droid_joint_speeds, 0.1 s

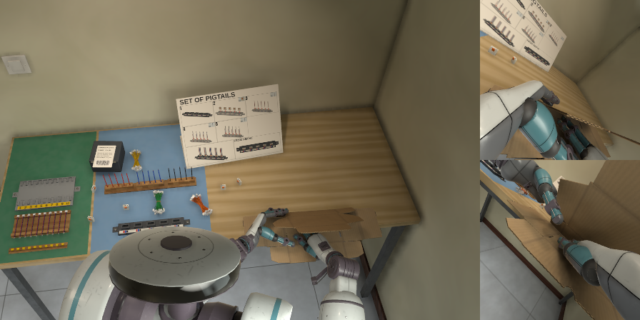R joints 17 26 -2 106 49 -52 -35, 638 -268 755, 28 8 -96, 77 58 27, 35, tips 72 128 92, 38 177 119, 6 190 126. L joints 23 8 -35 106 -5 -30 98, 651 -151 859, 36 -89 -28, -92 -40 7, 119, tips 21 14 152, 30 -128 154, 6 -134 154. Torso joints 505. Base. Camera -302 -231 2403, 61 17 -78, 28 -96 1

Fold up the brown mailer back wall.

[0.00, 0.00, 0.00, 0.01, 0.01, 0.00, 0.00, 0.83, 0.000, 0.000, 0.000, 0.000, 0.000, 0.000, 0.000, 0.000, 0.000, 0.00, 0.00, 0.00, 0.01, -0.01, -0.01, 0.00, 0.08, 0.000, 0.000, 0.000, 0.000, 0.000, 0.000, 0.000, 0.000, 0.000, -0.001, 0.000, 0.000, 0.00]
